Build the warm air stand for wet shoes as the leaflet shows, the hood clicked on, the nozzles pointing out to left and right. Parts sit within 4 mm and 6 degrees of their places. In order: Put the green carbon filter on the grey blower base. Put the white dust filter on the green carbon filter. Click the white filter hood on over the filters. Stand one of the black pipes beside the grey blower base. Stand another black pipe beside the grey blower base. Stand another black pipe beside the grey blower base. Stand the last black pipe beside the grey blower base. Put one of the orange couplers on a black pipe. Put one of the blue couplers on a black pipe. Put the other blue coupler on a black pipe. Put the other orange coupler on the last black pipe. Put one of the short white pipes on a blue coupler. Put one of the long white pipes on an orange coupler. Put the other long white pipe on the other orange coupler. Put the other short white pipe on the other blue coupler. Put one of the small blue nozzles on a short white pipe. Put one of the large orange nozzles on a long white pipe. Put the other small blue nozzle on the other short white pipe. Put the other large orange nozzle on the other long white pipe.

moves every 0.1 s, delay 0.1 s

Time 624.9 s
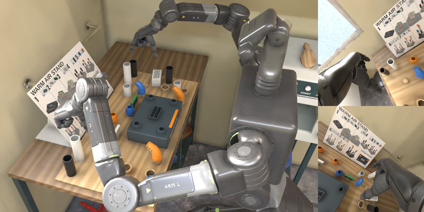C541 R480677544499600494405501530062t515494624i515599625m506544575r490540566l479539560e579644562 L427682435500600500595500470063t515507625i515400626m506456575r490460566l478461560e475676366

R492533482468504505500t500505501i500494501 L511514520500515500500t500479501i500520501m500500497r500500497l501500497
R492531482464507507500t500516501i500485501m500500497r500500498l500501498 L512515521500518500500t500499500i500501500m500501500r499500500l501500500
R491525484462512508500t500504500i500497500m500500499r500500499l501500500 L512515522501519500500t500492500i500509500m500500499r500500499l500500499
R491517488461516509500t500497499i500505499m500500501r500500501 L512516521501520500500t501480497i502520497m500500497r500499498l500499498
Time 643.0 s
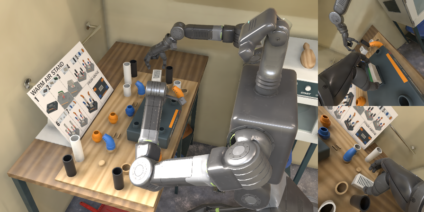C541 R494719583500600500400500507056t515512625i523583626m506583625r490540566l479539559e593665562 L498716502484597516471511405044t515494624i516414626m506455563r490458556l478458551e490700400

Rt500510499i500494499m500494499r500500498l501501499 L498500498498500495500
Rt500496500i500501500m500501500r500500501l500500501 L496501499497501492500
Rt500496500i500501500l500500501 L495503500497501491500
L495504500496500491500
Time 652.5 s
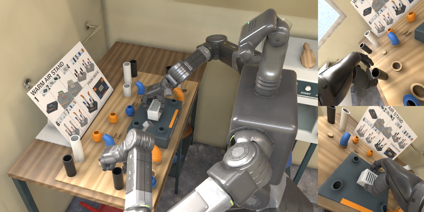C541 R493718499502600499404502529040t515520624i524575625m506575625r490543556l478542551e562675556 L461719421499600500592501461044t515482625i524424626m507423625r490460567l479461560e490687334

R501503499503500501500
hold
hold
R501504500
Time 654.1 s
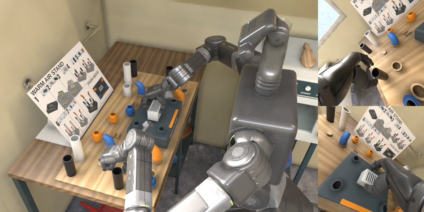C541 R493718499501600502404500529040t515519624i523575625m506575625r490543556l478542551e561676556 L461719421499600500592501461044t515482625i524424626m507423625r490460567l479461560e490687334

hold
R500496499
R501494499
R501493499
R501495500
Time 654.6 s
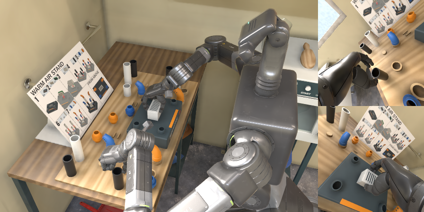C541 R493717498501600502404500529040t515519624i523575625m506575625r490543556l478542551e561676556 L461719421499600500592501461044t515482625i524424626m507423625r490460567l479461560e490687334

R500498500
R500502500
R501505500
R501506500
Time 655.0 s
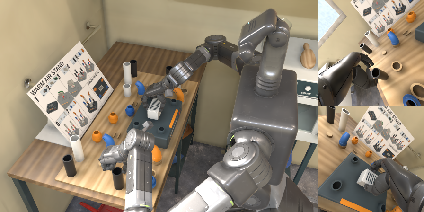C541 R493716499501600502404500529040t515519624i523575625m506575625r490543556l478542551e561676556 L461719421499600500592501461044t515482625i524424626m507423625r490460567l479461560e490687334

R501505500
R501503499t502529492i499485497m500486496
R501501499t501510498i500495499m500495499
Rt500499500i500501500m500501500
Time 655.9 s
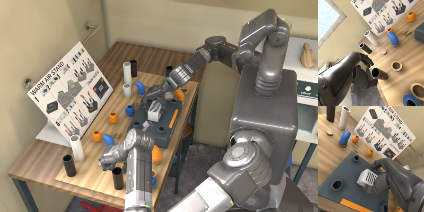C541 R493719498501600502404500529046t515516624i524577625m506578625r490543556l478542551e561677556 L461719421499600500592501461044t515482625i524424626m507423625r490460567l479461560e490687334

R500499500t500496500i500503500m500503500r500499504l500499504
Ri500499500m500500501r500497504
Rt500501500m500499500r500499506l501499506
Ri500499500l501500503
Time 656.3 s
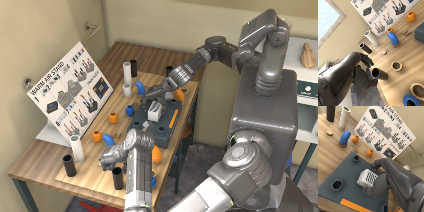C541 R493719499501600502404500529056t515511624i524582625m506582625r490541561l478540554e561677556 L461719421499600500592501461044t515482625i524424626m507423625r490460567l479461560e490687334

R501499500l500500503
R502499503l500500502
R503500506499500500500r500500501
R505501510
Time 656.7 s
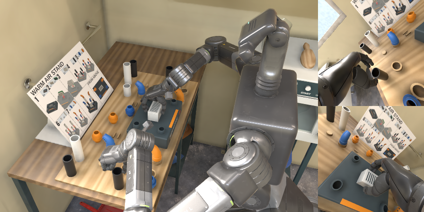C541 R493719499501600502404500529054t515512624i524581625m506581625r490540565l478540558e562677556 L461719421499600500592501461044t515482625i524424626m507423625r490460567l479461560e490687334

R505501511499500501500t500503500i500497500m500497500l501499501
R504501510499500501500t500509500i500492500m500492500
R503500507t500512500i500488500m500488500
Rt500511500i500489500m500489500
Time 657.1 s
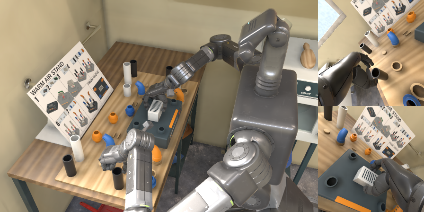C541 R494720503500600500404500529048t515515624i524578625m506578625r490540566l479539560e567676558 L461719421499600500592501461044t515482625i524424626m507423625r490460567l479461560e490687334

Rt500506499i499498500m500498499l500500499
Rt501521495i498492498m499492496r500500497l500500498
Rt503535489i498485496m499485494l501500497
Rt503537487i498482495m499482493r500500497
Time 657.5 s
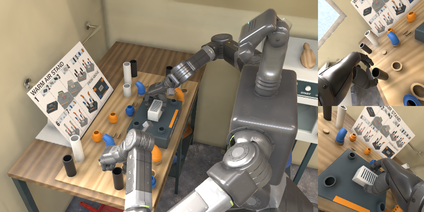C541 R494719504500600500404500529042t515518625i524575626m507575625r490540566l479539559e568675558 L461719421499600500592501461044t515482625i524424626m507423625r490460567l479461560e490687334

R501500501t503537487i498479495m499479493r500500497l501501497
Rr500500497
Rr500500497l500500498
Rt503537487r500500497l500500498
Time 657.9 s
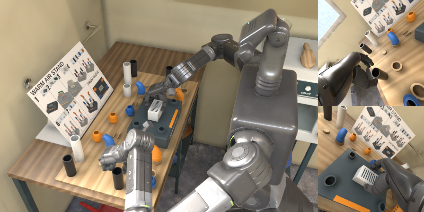C541 R494720504500600500404500529040t515520624i524575625m506575625r490540561l479540555e568675558 L461719421499600500592501461044t515482625i524424626m507423625r490460567l479461560e490687334

hold
Rr500501497l500501498
R501502501
R501506500
R501510500r500501499l500501499
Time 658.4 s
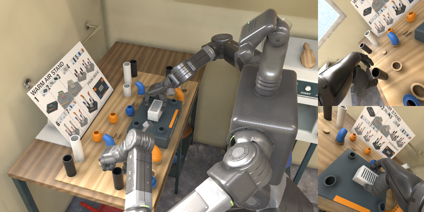C541 R494720504500600500404500529040t515520624i524575625m506575625r490541557l479540552e569675558 L461719421499600500592501461044t515482625i524424626m507423625r490460567l479461560e490687334

R501513500e500501500
R501514501e501501500
Rt504538487m500481494r499501499l500501499
R502510501
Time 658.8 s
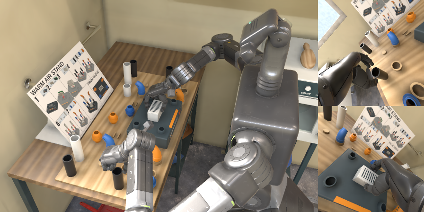C541 R494720503499600500404499529040t515519624i524575625m506574625r490541557l478541551e568675558 L461719421499600500592501461044t515482625i524424626m507423625r490460567l479461560e490687334

R502504501
R502500501
R502496501
R502494500
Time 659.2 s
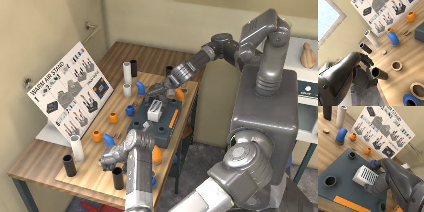C541 R494720503500600500404500529040t515519624i524575625m507575625r490542556l478542551e568675558 L461719421499600500592501461044t515482625i524424626m507423625r490460567l479461560e491687334

hold
R501495500
hold
hold
hold
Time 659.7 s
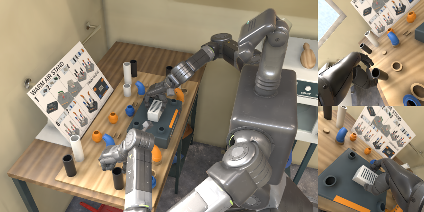C541 R494720503500600500404500529041t516520624i524575626m507575625r490542556l478542551e568675558 L460719421499600500592501461044t515482625i524424626m507423625r490460567l479461560e490687334

R501497500t501520495i499489498m499489497
R501499500t501500500i500499500m500499500
Rt500499500i500501500m500501500
R501498500t500499500i500502500m500501500
R501495500t500499500i500502500m500502500
R501490500t500498500i500502500m500502500
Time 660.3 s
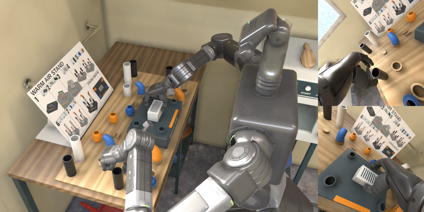C541 R494720504500600500404500529045t516517624i524578626m507578626r490542556l478542551e568675558 L461719421499600500592501461044t515483625i524424626m507423625r490460567l479461560e491687334

R501484501t499492500i500506500m500507500r500500503l500498503
R500480503t499494500i499504500m499505500r500499503l500499503
R498480513500497500500t499497500i499501500m499501500r500498507l501498506
R496484526500495500500r500499505l501500504
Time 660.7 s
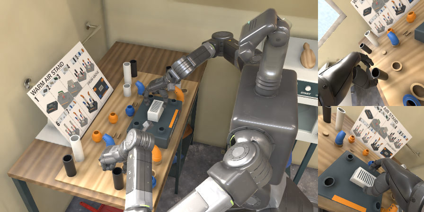C541 R494713505500600500404500529057t515511624i524583626m507583626r490541559l478541553e568673559 L461719421499600500592501461044t515483625i524424626m507423625r490460567l479461560e491687334

R496489540500492500500r500500504l500500503
R497493548500489500500t500504500i500498500m500497500r500500504l500499503
R498495553500487501500t500505500i500495500m500495500
R500497556499486501500t500505500l501499502
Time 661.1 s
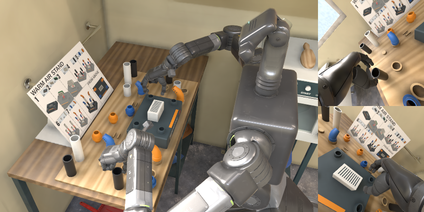C541 R492710521500600500401500516052t515513625i524581626m506580626r490540565l478539558e580667562 L461719421499600500592501461044t515482625i524424626m507423625r490460567l479461560e491687334

R504499556500486500500t500505499m500497499 L500499499
R506501555500486500500t501514498i500493499m500492498r500500497l501500498
R509502554500486500500t499500500i500499500m500499500r500500499l501500500
R512503554500486501500t500496501i500501500r500500501l500500501
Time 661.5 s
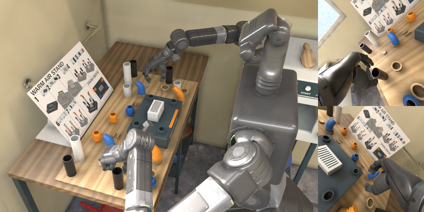C541 R494710544500600499400500496035t516524623i524574625m506573625r490540565l479539558e593662563 L461719421499600500592501461044t515483625i524424626m507423625r490460567l479461560e491687334

R516504552501486501500m500504501l500500501
R518505552501486500500
R520506550501486500500t500499500
R522507548500486500500
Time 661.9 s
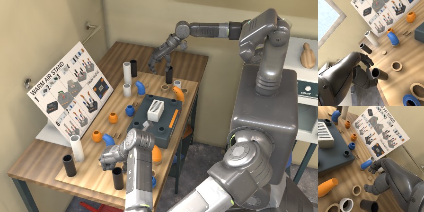C541 R500712566500600500403500478044t515517625i524576626m506576626r490540566l479539560e599661562 L461719421499600500592501461044t515482625i524424626m507423625r490460567l479461560e491687334

R523507544500487500500
R521507537501490500500
R517508527501493500500
R513508519
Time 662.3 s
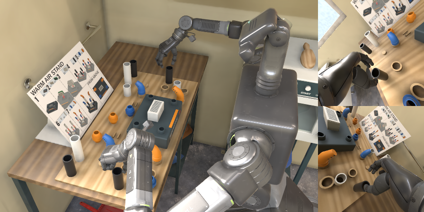C541 R508715584500600500407500462044t515517625i524576626m506576626r490540566l479539560e599661562 L461719422499600500592501461044t515483625i524424626m507423625r490460567l479461560e491687334

R507506510
R503504503
R501502499
hold
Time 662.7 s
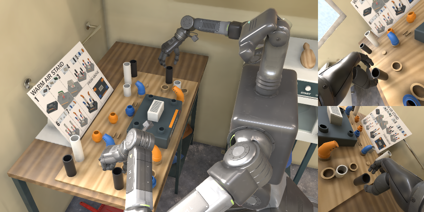C541 R511718587500600500408500461044t515517625i524576626m506576626r490540566l479539560e598662562 L461719421499600500592501461044t515483625i524424626m507423625r490460567l479461560e491687334

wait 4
R499498498
hold
hold
hold
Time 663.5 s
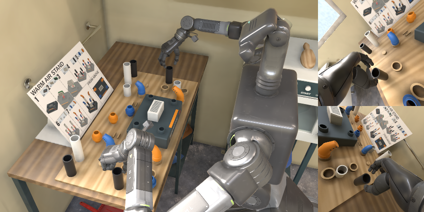C541 R511718587500600500408500461044t515517625i524576626m506576626r490540566l479539560e598662562 L461719421499600500592501461044t515482625i524424626m507423625r490460567l479461560e491687334

R500503498 L501503499500499499500
R500508498 L501508499
R500515498 L501515499
R500517499t500503500i500497500m500497500e496502501 L500518499t500497500i500503500m500503500
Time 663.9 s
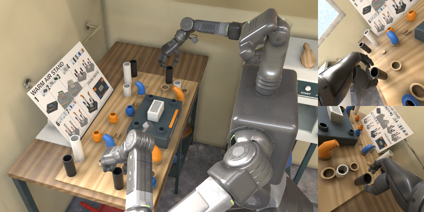C541 R511721587500600500408500461044t515517625i524576626m506576626r490540566l479539560e598663562 L461721421500600500593500462044t515483625i524424626m507423625r490460567l479461560e491688334

R500515499t500509500i500491500m500491500e496500501 L500515499t500491500i500509500m500509500
R499508499t500512500i500487500m500487500 L500508499t500488500i500513500m500512500
R500503499t500503500i500497500m500498500 L500503499t500497499i500502499m500502499r500500499
Rt501514496i499494498m500496497r500500498l500500499 Lt501483495i499507497m499505497r500500498l500499498
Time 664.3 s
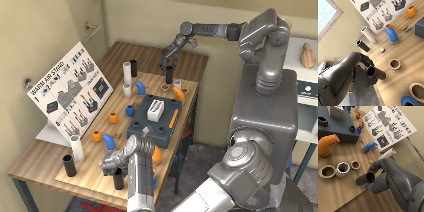C541 R510726587500600500408500461032t515522625i524569626m506568626r490540566l479539560e597663562 L461726422500600500593500462032t515478625i524431626m507431626r490460567l479461560e492690334

Rt503529490i498488495m499490494r500500497l500500497 Lt503469489i498513495m499511494r500500497l501500497
Rt504536485i498482494m499484493r500500497l501500497 Lt504464486i498518495m499516494r500500497l501500497
Rt504534486i498481494r500500497 Lr500500497l501499497
Rt504535486i497479494m500483494r500500497l501501497 Li497520494m500517494r500500497l501500497
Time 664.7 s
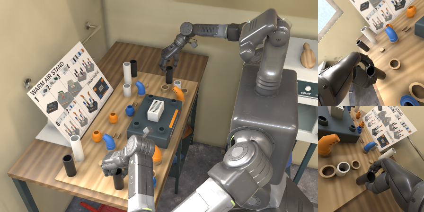C541 R511726587500600500408500461029t515526624i524571625m506569624r490540563l479539557e597663562 L461726422500600500593500462029t515474624i524430625m506431624r490460563l479461557e492690334

R500496499i497479494r500500497 L500496499r500500497l500500498
R500491499r500500497l500500498 L500491499r500500497l500500498
R500483498r500501497l500500498 L499481500
R500476496500499500500 L500473501500501500500t505465486r500499497l500499498
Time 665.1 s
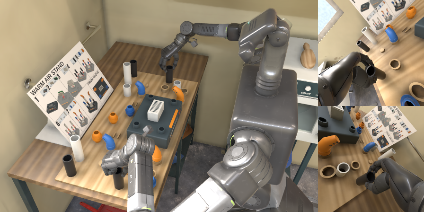C541 R511724587500600500408500461029t515525624i524570625m506568625r490540560l479540554e597663562 L461724422500600500593500462029t515475624i524430625m507431625r490460560l479460554e492690334

R501471489500497500500 L505463505500504500500e488484508
R501470479500494500500r500501498l500501499 L510459511500508500500e485482513
R501470468500490500500 L516460521500511500500t504465486r500499499l500499499e482485522
R502470459500488500500 L522465530500512500500e480489532
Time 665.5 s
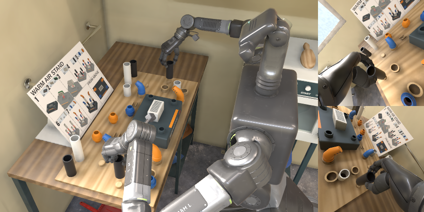C541 R511714581500600500411500455029t515525624i524570625m506568625r490541557l479540552e600660562 L463710425500600500590500456029t515475624i524430625m507431625r490459557l478459552e488684336

R503471453500487500500r500501499l500501499 L527473537500513500500
R503474451500487500500 L530479540500513500500r499499499l500499499
R502476450500486500500 L532486541500513500500
R503479449499486499500 L531490541500513500500
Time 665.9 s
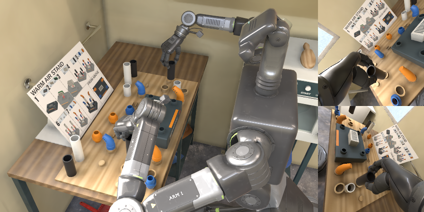C541 R512703563500600501420500440029t515525624i524570625m506568625r490542556l478542551e604658562 L474699440500600500580500440029t515475624i524430625m507431625r490458556l478458551e480681351

R503481448499486500500 L532494542500513499500
R503485447499487500500 L532497542500513499500
R502488447499487500500 L532500542501513500500
R502493447500487500500 L531502542501512500500e501498543
